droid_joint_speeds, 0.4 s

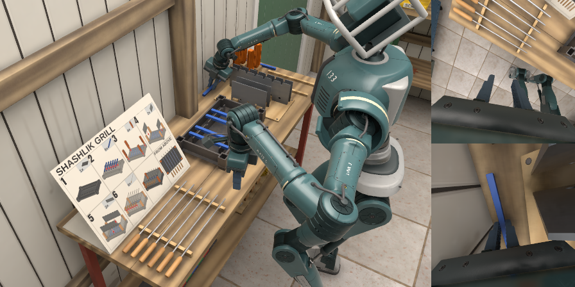R joints 83 46 -103 74 -104 59 -41, 594 -339 20, 29 -8 -95, -92 24 -30, 12. L joints 115 88 -98 128 101 -103 42, 312 362 222, 0 0 -100, 2 -100 0, 37. Torso joints 356. Base. Camera 161 1125 1041, 20 -72 -67, -96 -28 0

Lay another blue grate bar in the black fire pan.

[0.09, 0.05, 0.03, 0.09, 0.02, 0.11, 0.00, 1.00, 0.00, 0.00, 0.00, 0.00, 0.00, 0.00, 0.00, 0.66, 0.000, 0.000, 0.000, 0.000]
